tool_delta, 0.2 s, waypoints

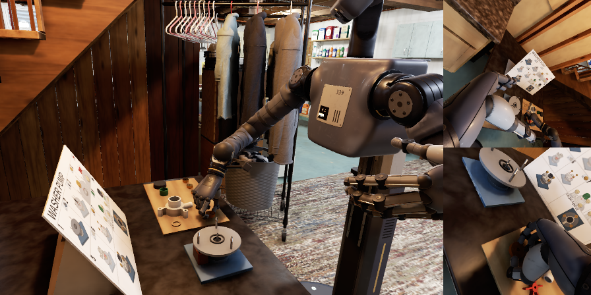R -24 498 843, 0 100 0, -52 0 -86, 15, tips 17 25 107, 17 66 108, 6 43 70, -10 40 61, -21 39 55. L 236 138 398, -50 11 86, 76 -41 50, 96, tips 15 12 123, 21 -106 124, 4 -106 125, -13 -107 122, -28 -104 102. Base. Camera 1281, 1 29 96, 100 -3 0

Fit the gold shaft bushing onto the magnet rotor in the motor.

R505509469500500500485t500505498i501494497m500500498r500500498l500500498 L500500500t500500500 B500500500
